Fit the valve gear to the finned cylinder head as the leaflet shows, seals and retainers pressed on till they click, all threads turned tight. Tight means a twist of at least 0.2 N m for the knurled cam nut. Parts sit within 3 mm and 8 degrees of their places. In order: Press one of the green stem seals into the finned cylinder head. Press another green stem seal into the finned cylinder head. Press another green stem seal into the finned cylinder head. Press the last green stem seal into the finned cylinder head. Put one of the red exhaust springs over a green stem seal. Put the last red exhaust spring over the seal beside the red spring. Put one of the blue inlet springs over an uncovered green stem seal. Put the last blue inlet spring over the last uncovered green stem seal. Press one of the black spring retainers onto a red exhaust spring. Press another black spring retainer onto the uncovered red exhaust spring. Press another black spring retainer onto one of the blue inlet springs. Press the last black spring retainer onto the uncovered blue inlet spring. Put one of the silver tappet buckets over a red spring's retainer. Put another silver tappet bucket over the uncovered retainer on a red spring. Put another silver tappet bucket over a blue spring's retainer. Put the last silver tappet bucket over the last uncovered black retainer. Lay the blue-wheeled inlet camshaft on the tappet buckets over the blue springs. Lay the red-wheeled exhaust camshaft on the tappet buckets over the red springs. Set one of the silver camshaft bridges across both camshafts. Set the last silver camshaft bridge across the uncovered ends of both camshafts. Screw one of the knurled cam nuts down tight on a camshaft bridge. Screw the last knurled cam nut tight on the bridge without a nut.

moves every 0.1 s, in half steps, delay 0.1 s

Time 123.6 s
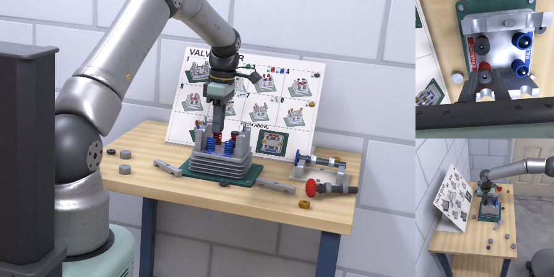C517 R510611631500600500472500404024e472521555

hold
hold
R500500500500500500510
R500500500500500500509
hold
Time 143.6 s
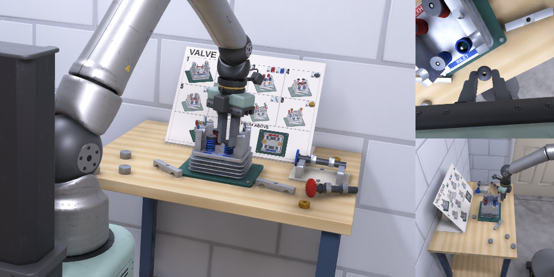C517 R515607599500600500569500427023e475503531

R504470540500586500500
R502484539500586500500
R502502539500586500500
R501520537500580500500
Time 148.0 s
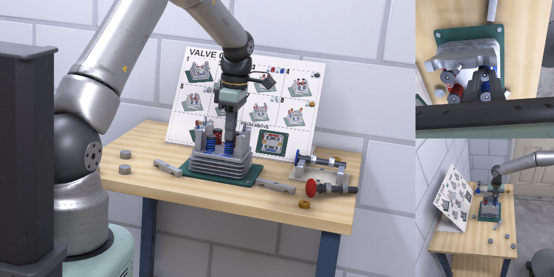C517 R517609613500600500473500404014e472511545

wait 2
R500516500
R499494502500498500500
R496474518500486500500
R488456538500468500500
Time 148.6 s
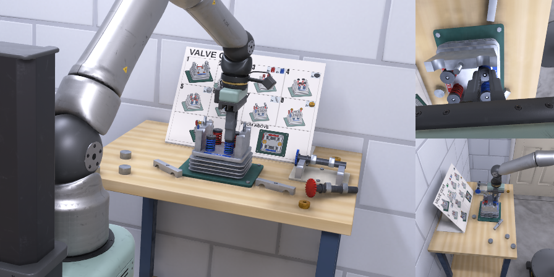C517 R517609613500600500473500404013e472511545

R479456567500444500500
R472462588500424500532
R468476599500416500500
R467494601502414501500
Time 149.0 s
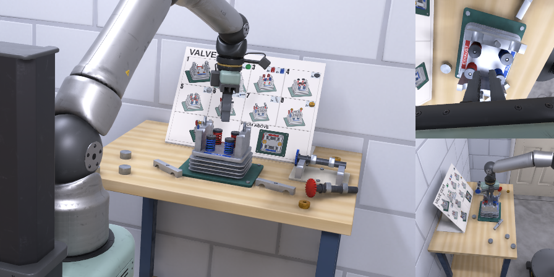C517 R513600626500600499513499401022e473516550

R469524595502416501500
R472550586500424500500
R477578566501444498500
R486594544503464499500
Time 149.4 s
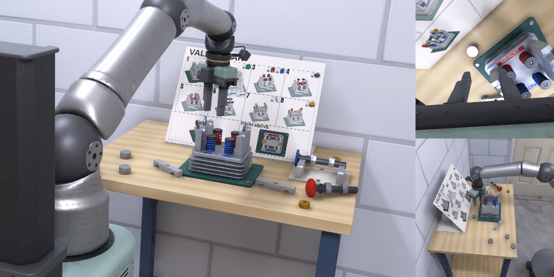C517 R506604647500600499569500427045e476535563

R494582521502482501500
R499562508500492500500
R499534504
hold
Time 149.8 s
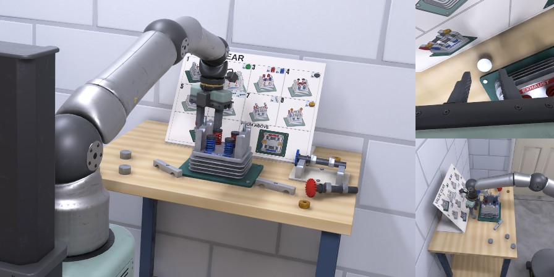C517 R504621653500600499581500441045e476547569

hold
hold
R501518498
R501536498
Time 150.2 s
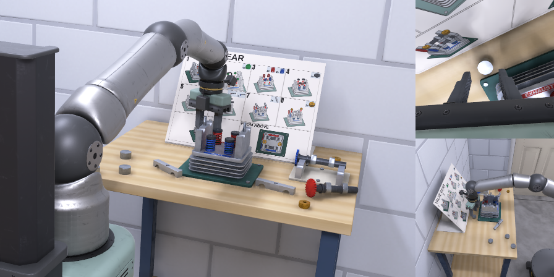C517 R504623653500600500581500441045e476547569

R500544500
R500542500
R500532500
R501518498
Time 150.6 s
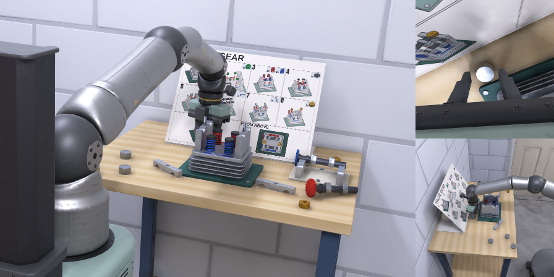C517 R504631653500600500581500441045e476550570

R500508500
hold
hold
R500498500502500501460
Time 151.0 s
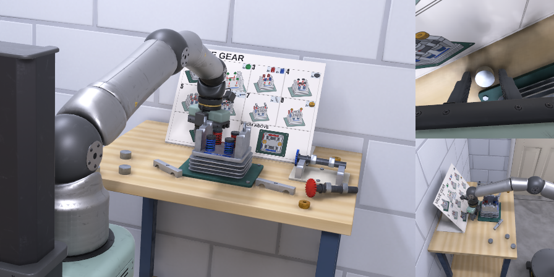C517 R504634653500600500581500441045e477552571

R500500500502500501460
R501500498500500500463
hold
hold
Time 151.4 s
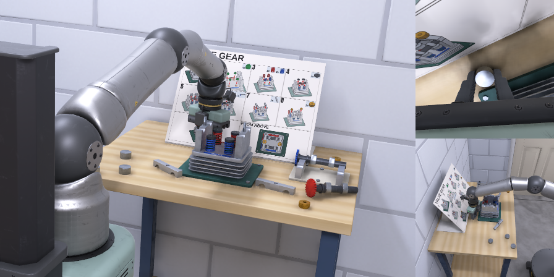C517 R504634653500600500581500441030e477551570

hold
R503476499500502500500
R504448495500506500500
R510422485500520500500
R518412475500538500500
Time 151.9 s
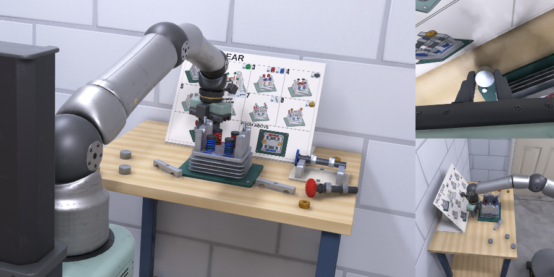C517 R505626652500600500578500438030e477548569

R527414461500556500500
R533426451499568502500e508436462
R540440444499576502500e508442460
R541454443500580500500e504446465
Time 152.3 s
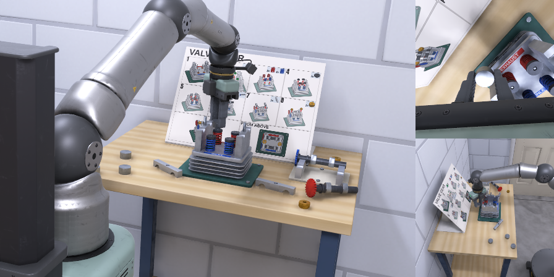C517 R512609643500600501543501410030e477534562

R541470443498580499500
R537486446498578499500
R531508458500562500500
R519522471500540500500
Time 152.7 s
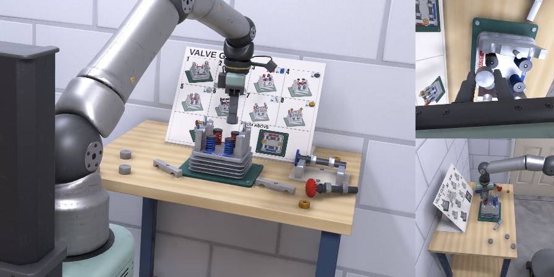C517 R520604631500600500485500401030e477523555

R510520485500520500500
hold
hold
R499498502500500500500
hold
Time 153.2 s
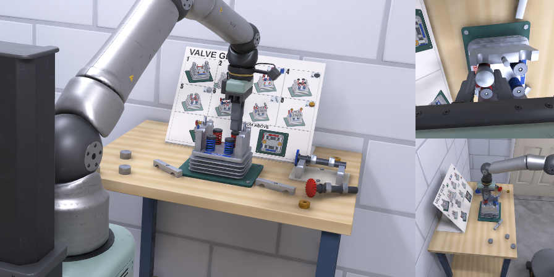C517 R522607628500600500472500404030e477522554

R500500500
R502506501
R502510501
R502514501
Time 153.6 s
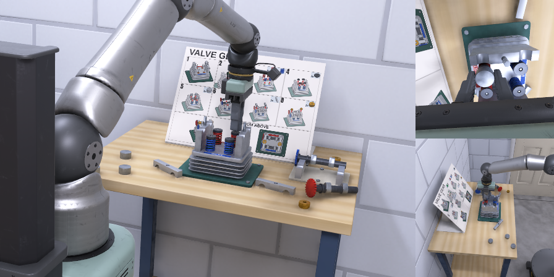C517 R522607628500600500472500404030e477522554

R500516500
R500520500
R500518500
R500512500
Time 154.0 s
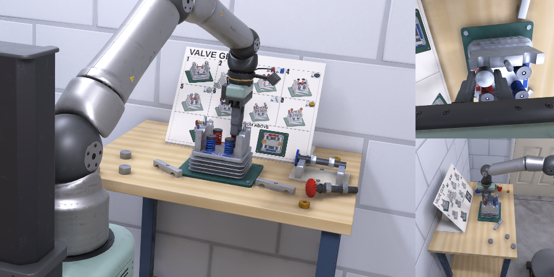C517 R522611628500600500472500404030e477523555

hold
hold
R500500500500500500511
hold
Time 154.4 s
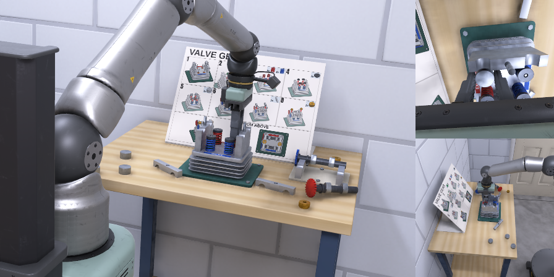C517 R522612628500600500472500404030e478524555

hold
hold
R498496499
R498474499
R494450500
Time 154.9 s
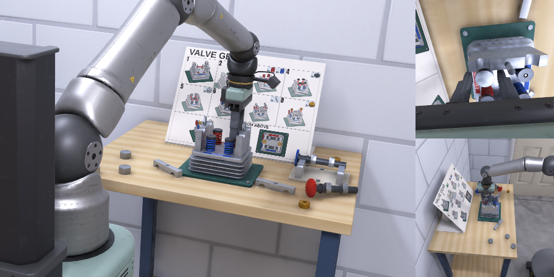C517 R522612628500600500472500404041e477524555

R473432503
R447428506
R423446507
R407474508500500500505
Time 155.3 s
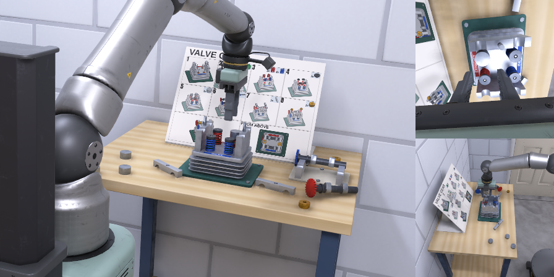C517 R516598629500600501472501404041e473518552

R398498509
R396512510
R400522510
R402530511
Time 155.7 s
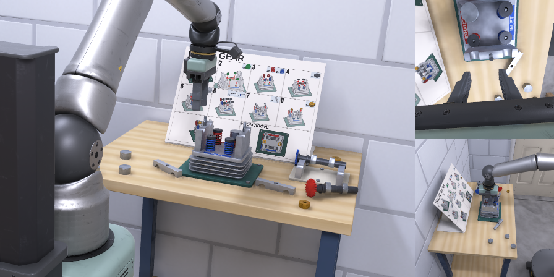C517 R494596631500600501472501404046e462512550

R403536509
R405540509
R409544509
R412552508
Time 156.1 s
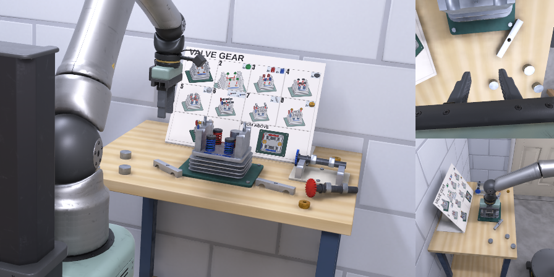C517 R473604633500600500472501404046e453511551

R416558507
R424562508
R447556506
R470548501
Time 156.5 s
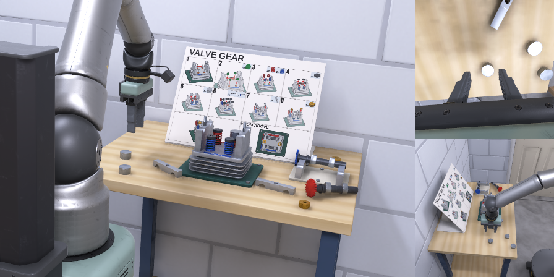C517 R454616635500600500472501404046e445515555

R489526502
R497508501
hold
hold
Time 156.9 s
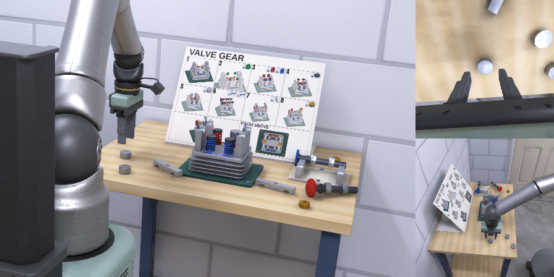C517 R450623635500600500472501404046e443517558

R500518500
R500536500
R500544500
R501542498
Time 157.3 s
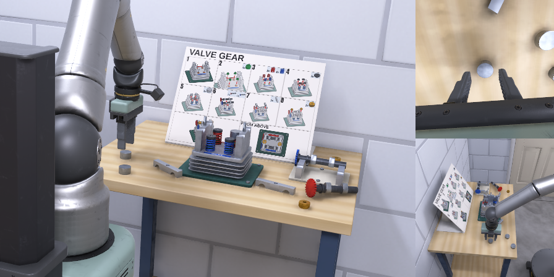C517 R450628635500600500472501404046e443519559

R501530498
R500518500
R500508500
R500504500
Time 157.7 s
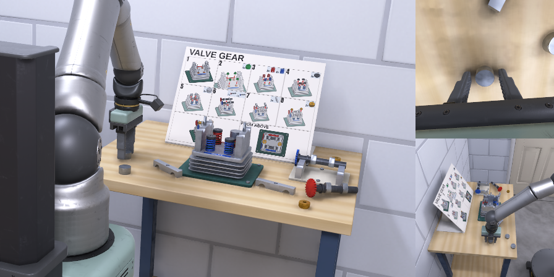C517 R450634635500600500472501404046e443522561

hold
R500500500500500500460
R500500500500500500460
R500500500500500500466
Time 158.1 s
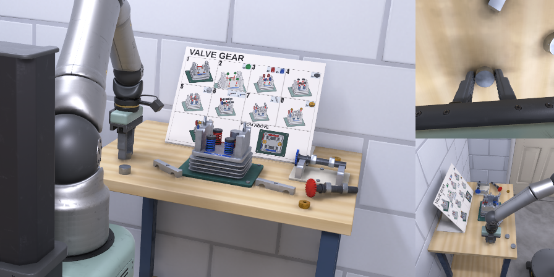C517 R450634635500600500472501404030e443522562

hold
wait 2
R506476500
R515450499
R537434497e525472477
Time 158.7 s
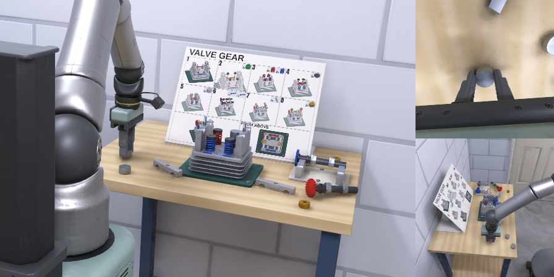C517 R451630635500600501472501404030e443521561

R557430496
R572430497
R576434496
R582442496
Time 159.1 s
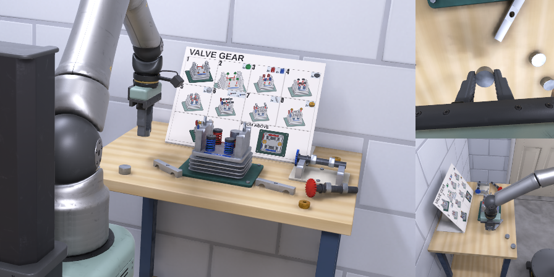C517 R464615634500600501472501404030e449515555

R585446495
R587450496
R589452495
R589456495
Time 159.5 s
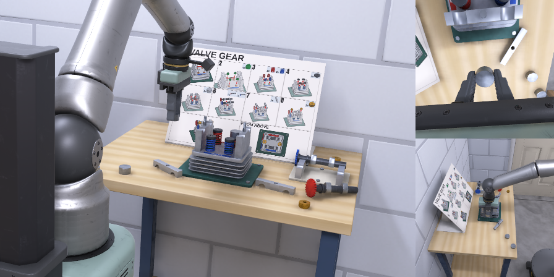C517 R483603633500600501472501404030e457513552

R591458496
R593462496
R589472495
R563514496
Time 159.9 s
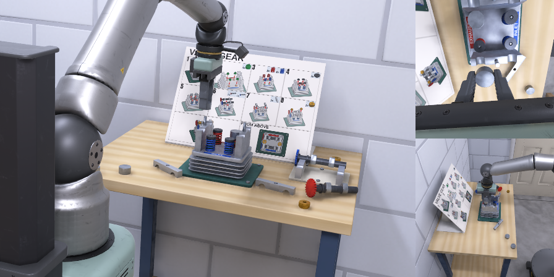C517 R503595632500600501472501404030e466515551

R535554498
R513564500
R503550499
R498528499500500500500
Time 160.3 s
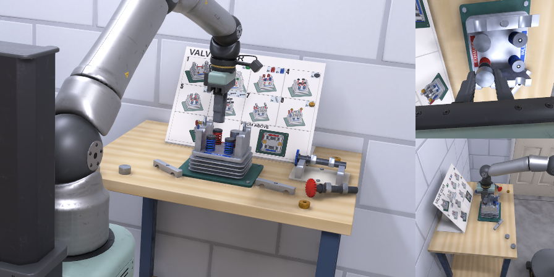C517 R510604631500600500472500404030e471519554

hold
hold
hold
R500504500
R502510501
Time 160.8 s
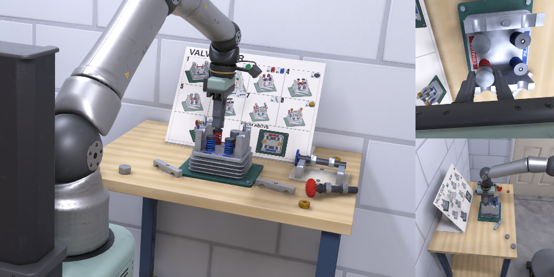C517 R510607631500600500472500404030e471520555

R502514501
R500518500
R500520500
R499518502
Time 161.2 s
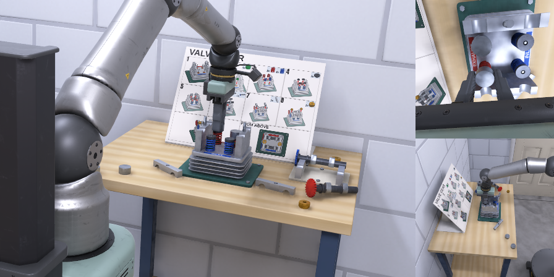C517 R510610631500600500472500404030e471521555

R500510500
hold
R500500500
hold
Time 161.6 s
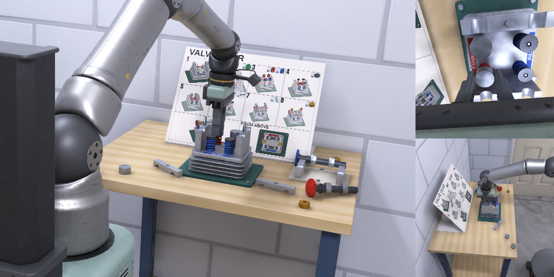C517 R510612631500600500472500404030e471522556

R500500500500500500511
hold
hold
hold
R500496500
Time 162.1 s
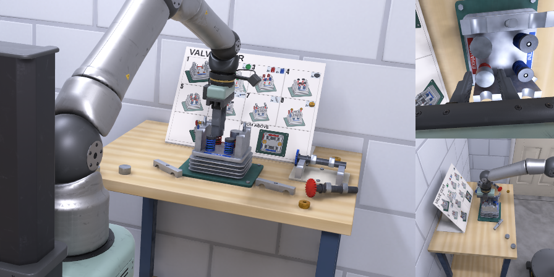C517 R510612631500600500472500404041e471522556

R500476500
R500450500
R500424500
R494416498
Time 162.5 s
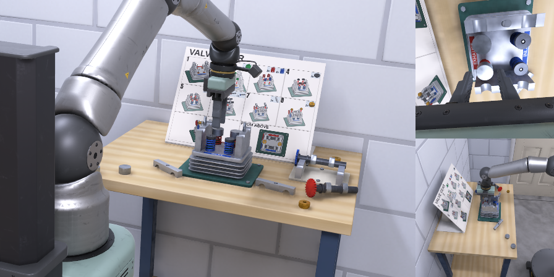C517 R510604631500600500472500404041e471520555

R469446486
R441486474
R423516467
R420532464500500500505
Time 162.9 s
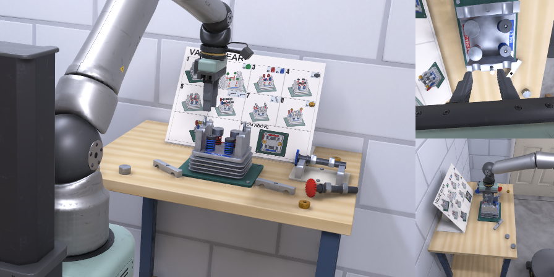C517 R502596628500600501472501404041e466513549

R418540463
R416542462
R415542464
R417542465e474484484
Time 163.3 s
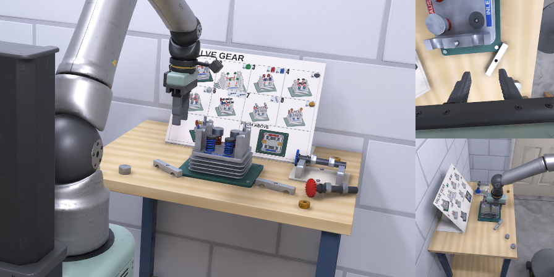C517 R483605619500600501472501404046e457505543

R420544464
R420546464
R419546466
R425546468
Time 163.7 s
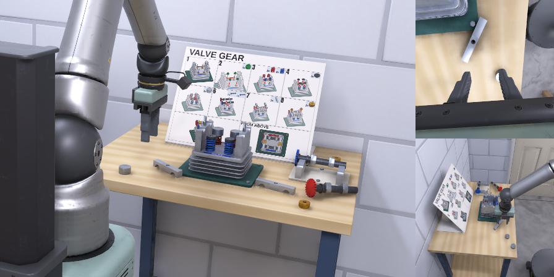C517 R465615612500600501472501404046e451502540

R441540474
R461532483
R482518491
hold
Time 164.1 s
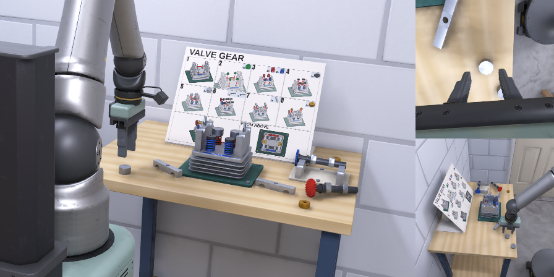C517 R454623607500600501472501404046e446502540

hold
hold
hold
R500518500
R500538500
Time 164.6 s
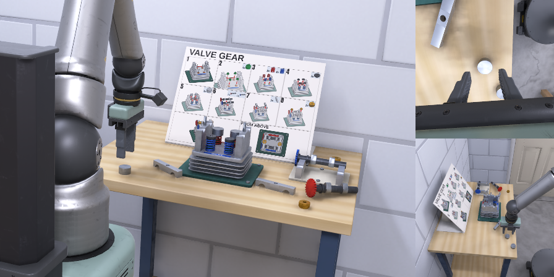C517 R453623607500600501472501404046e445502541

R500546500
R500540500
R500530500
R500518500
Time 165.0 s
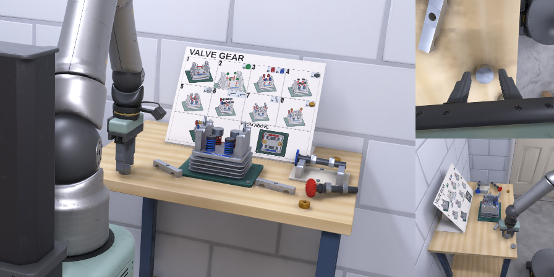C517 R453632607500600500472500404046e446506546

R500508500
R500504500
hold
hold
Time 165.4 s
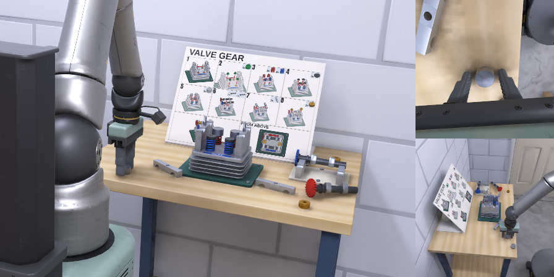C517 R453634607500600500472500404046e446507547

R500498500500500500460
R500498500500500500460
R500500500500500500460
R500500500500500500490
R500500500500500500490
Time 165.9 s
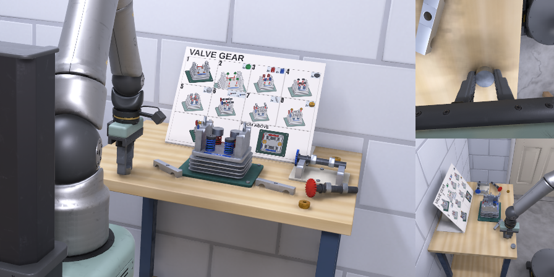C517 R453634607500600500472500404030e446507547

R500500500500500500490
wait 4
R504474501
R512446502
R532426501
R552420504
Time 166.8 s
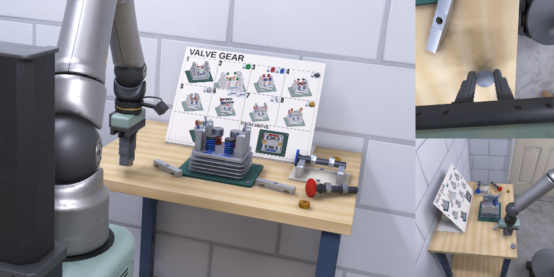C517 R455626607500600501472501404030e446505544

R570424507
R580434508
R588444509
R595452510
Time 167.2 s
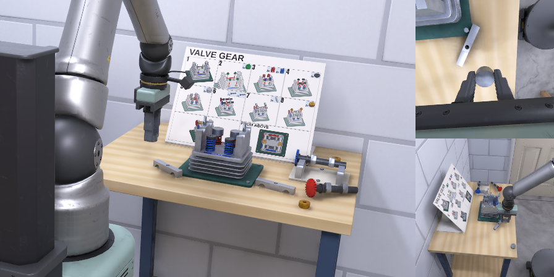C517 R471610608500600501472500404030e451500537

R598460511
R598466511
R601474510
R603484509
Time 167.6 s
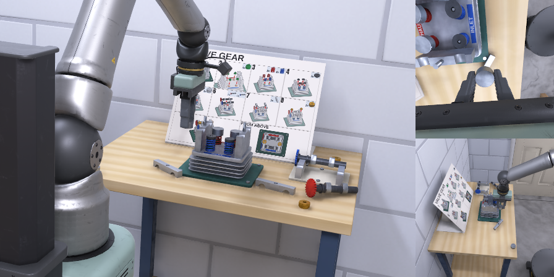C517 R493602610500600500472500404030e458501537

R603498510
R596512510e553534524
R568530506e544530520
R537538503
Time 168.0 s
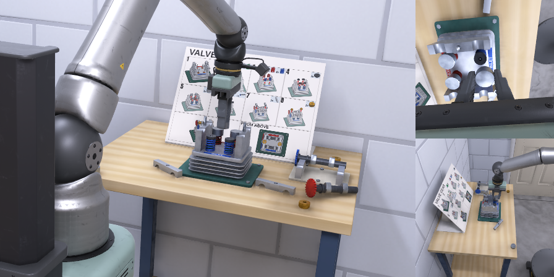C517 R515602612500600500472500404030e469507541

R514524503
R504508501
hold
hold
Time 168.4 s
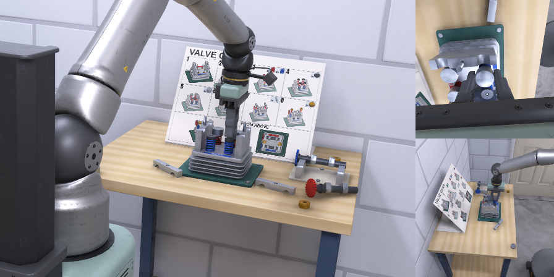C517 R518607613500600500472500404030e473510544

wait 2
R498504499
R498508499
R499514502
R499518502
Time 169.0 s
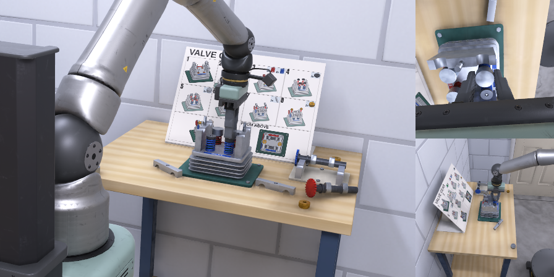C517 R517608613500600500472500404030e472510544

R500518500
R500516500
R500512500
hold
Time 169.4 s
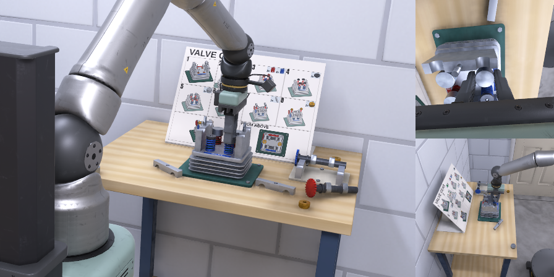C517 R517611613500600500472500404030e473512545

hold
R500500500498500499511
hold
R500496500500500500500
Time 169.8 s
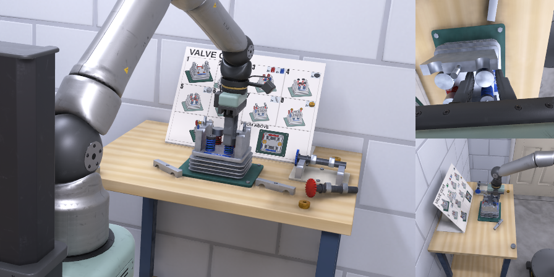C517 R517612613500600500472500404041e473512545

R501472498
R494446498
R469436497
R439442492
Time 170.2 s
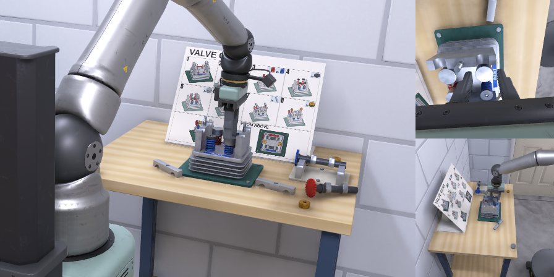C517 R517606613500600500472500404041e472510544

R412470489
R398500488
R393518488
R392522486500500500504
